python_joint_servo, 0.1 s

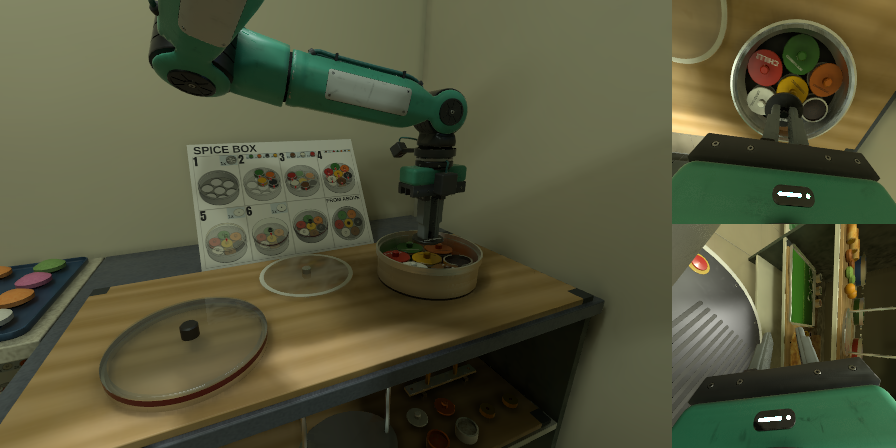R joints -4 5 -93 40 -139 -27 67, 52 96 519, 22 81 -55, 29 48 83, 34. L joints 62 53 -86 110 67 -79 99, 504 264 933, 0 0 -100, 66 -75 0, 13. Torso joints 786. Base. Camera -72 239 1127, 89 32 -31, 34 -94 -2
right.servo_j([-0.072, 0.095, -1.623, 0.706, -2.430, -0.478, 1.177])
right.gripper.move(0.034)
left.servo_j([1.076, 0.929, -1.498, 1.912, 1.174, -1.370, 1.732])
left.gripper.move(0.013)
torso.move(0.786)
base.move(0.000, 0.000, 0.000)

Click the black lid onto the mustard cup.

right.servo_j([-0.073, 0.097, -1.622, 0.709, -2.429, -0.476, 1.174])
left.servo_j([1.102, 0.811, -1.519, 1.841, 1.172, -1.382, 1.777])
left.gripper.move(0.000)
